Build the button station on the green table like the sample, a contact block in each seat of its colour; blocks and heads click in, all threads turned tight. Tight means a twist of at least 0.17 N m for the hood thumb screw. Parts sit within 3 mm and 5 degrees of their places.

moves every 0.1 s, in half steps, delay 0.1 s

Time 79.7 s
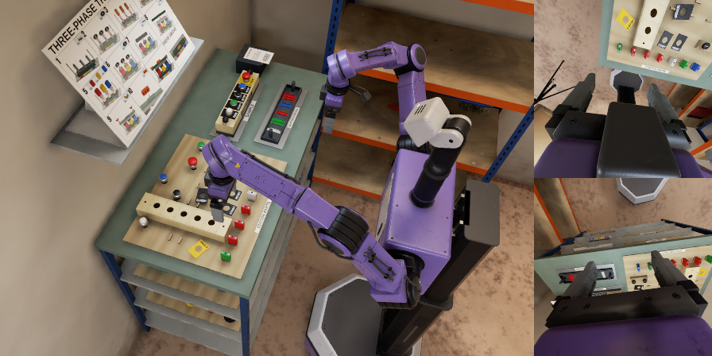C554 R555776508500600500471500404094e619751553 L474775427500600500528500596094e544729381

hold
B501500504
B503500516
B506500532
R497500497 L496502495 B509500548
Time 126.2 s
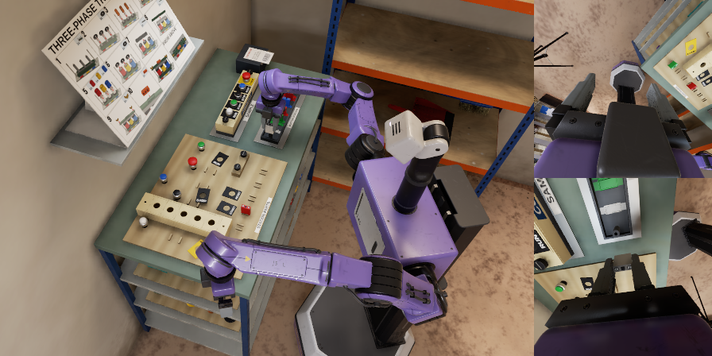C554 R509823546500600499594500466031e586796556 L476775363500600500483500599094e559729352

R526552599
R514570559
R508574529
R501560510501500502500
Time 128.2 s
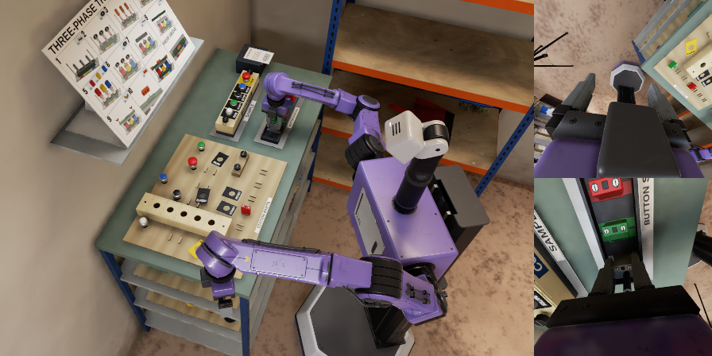C554 R513843562499600500594500466031e594809552 L476775362500600500483500599094e559729352

R500530506
R500530506499500496500
R500528506
R499516504499500498500
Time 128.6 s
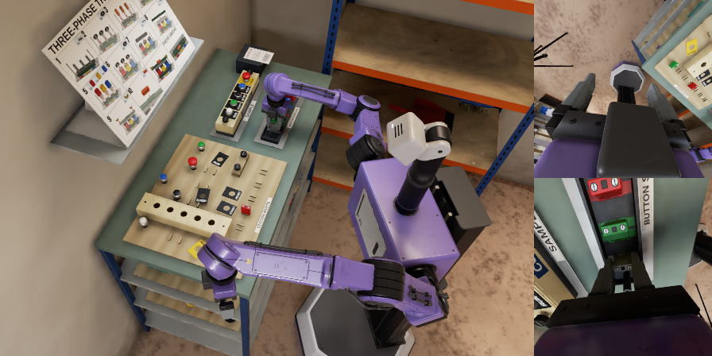C554 R513843562500600500594500466031e593809552 L477775361500600500483500599094e559729352

R501504502
R501502502
hold
hold
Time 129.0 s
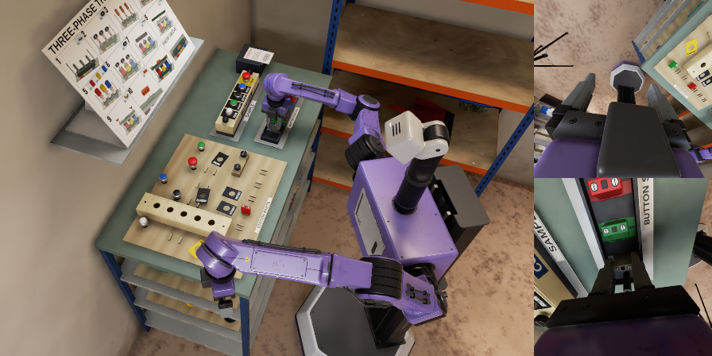C554 R513843562500600500594500466031e594808552 L476776362500600500483500599094e559729352

hold
R500500500500500500500
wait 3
R500500500500500500517
hold
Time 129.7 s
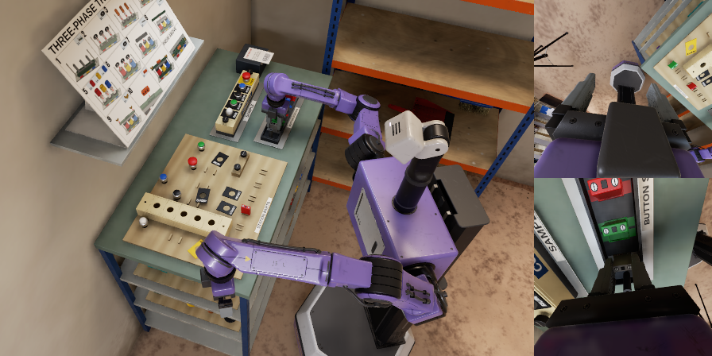C554 R513843562500600500594500466031e594808552 L476775363500600500483500599094e559729352

hold
hold
R499490498
R497466492
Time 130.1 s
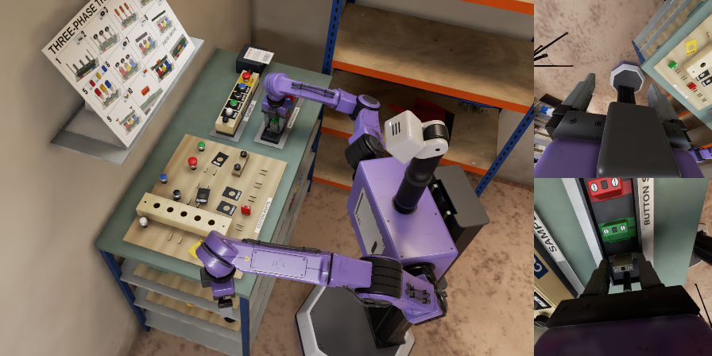C554 R513843562500600500594500466048e594808552 L476775363500600500483500599094e559729352

R493442475
R486428441
R475430405
R468450371
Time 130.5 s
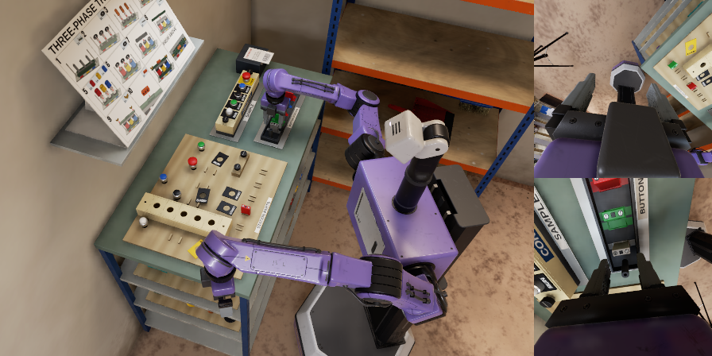C554 R511834557499600500594501466048e593804554 L476775363500600500483500599094e559729352

R461474351
R460494342
R459506339
R461510338
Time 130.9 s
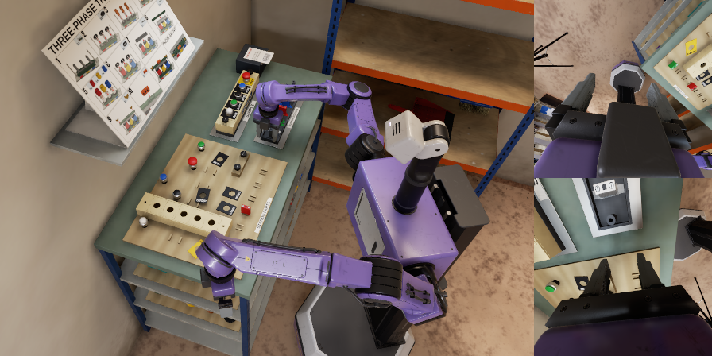C554 R505829533500600501594501466048e584796556 L476775363500600500483500599094e559729352

R459512339
R459512339
R458512337
R458514337498498501500
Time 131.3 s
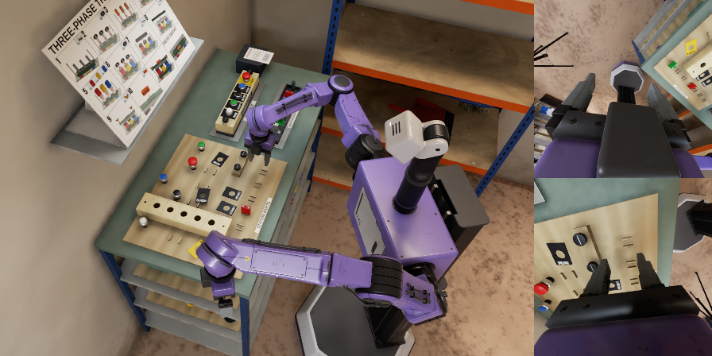C554 R497831506500600501594500466048e567789555 L476775363500600500483500599094e559729352

R460514342
R462518352
R467520369
R473524399
